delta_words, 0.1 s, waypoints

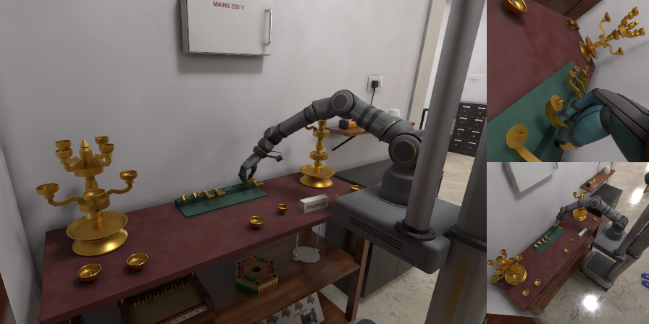R 19 453 1117, -13 97 21, -84 0 -54, 4, tips 13 30 104, 20 46 106, 5 47 105. Base. Camera 523, 0 32 95, 100 -1 0

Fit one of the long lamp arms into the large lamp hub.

R right 4 up 10 near 1 tipnear 1 tipright 1 close 4t501508498i499495498m501496499 B500499500
